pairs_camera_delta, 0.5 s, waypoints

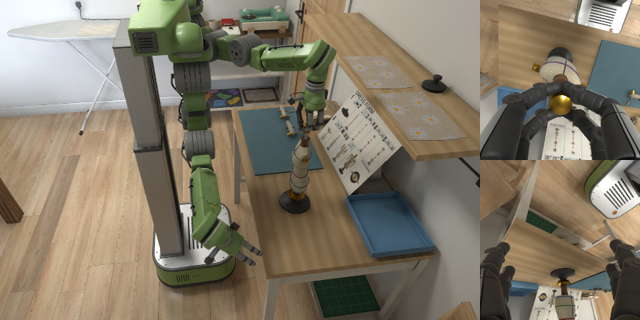R -5 273 1087, 29 36 88, -75 -49 45, 126, tips 18 -74 147, 18 74 147, -18 74 147, -18 -74 147. L 227 -109 1126, -1 75 67, -32 -63 71, 0, tips 20 7 144, 18 -5 144, -18 -5 144, -18 7 144. Base. Camera 1049, 1 -75 -67

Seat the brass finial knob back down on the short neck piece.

R: position x=+0 y=+0 z=+0 index index_x=+0 index_y=+0 index_z=+0 middle middle_x=+0 middle_y=+0 middle_z=+0 ring ring_x=+0 ring_y=+0 ring_z=+0 | L: position x=+1 y=+7 z=+6 thumb thumb_x=-1 thumb_y=-8 thumb_z=-4 index index_x=+0 index_y=+14 index_z=-7 middle middle_x=+0 middle_y=+14 middle_z=-7 ring ring_x=+0 ring_y=-16 ring_z=-8 | base forward=+0 left=+0 turn_left=+0.0
